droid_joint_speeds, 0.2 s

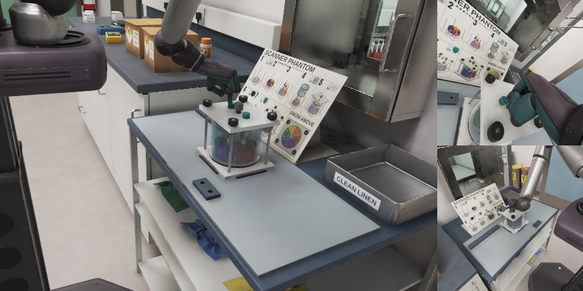R joints 13 67 42 121 42 -81 -33, 510 83 968, 30 -14 -94, 87 -37 33, 0, tips 21 44 80, 18 45 124, 6 44 74, -10 40 66, -22 39 60. Torso joints 852. Base. Camera 49 -814 1317, 39 81 -44, 91 -41 6

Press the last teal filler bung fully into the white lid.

[0.11, -0.34, 0.19, 0.14, 0.26, 0.12, -0.16, 1.00, 0.000, 0.000, 0.000, 0.000, 0.000, 0.000, 0.000, 0.000, 0.000, 0.000, 0.000, 0.000, 0.000, 0.000, 0.000, 0.004, 0.000, 0.000, 0.00]
